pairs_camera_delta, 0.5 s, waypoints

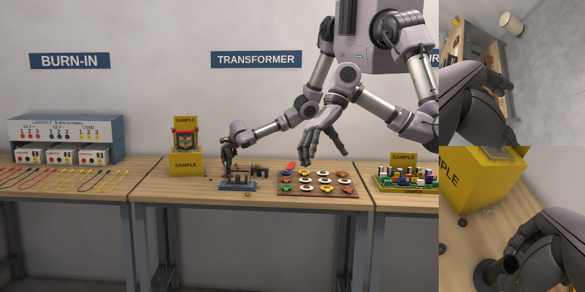R 39 89 2096, 2 97 26, -38 -23 90, 22, tips 15 27 124, 22 65 125, 5 64 125, -11 40 61, -27 38 55. L 284 29 1168, 23 97 1, 96 -23 17, 96, tips 15 12 123, 26 -105 124, 5 -106 125, -16 -106 122, -40 -102 103. Base. Camera 686, -2 -97 -26

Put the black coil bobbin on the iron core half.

R: position x=+19 y=-54 z=-82 rotation rx=-0.1 ry=-2.0 rz=-0.5 grip=-15 thumb thumb_x=+2 thumb_y=+18 thumb_z=-6 index index_x=-1 index_y=-9 index_z=-3 middle middle_x=+0 middle_y=-10 middle_z=-4 ring ring_x=+0 ring_y=+1 ring_z=-4 little little_x=+0 little_y=+2 little_z=-4 | L: position x=+0 y=+0 z=+0 | base forward=+0 left=+0 turn_left=+0.0
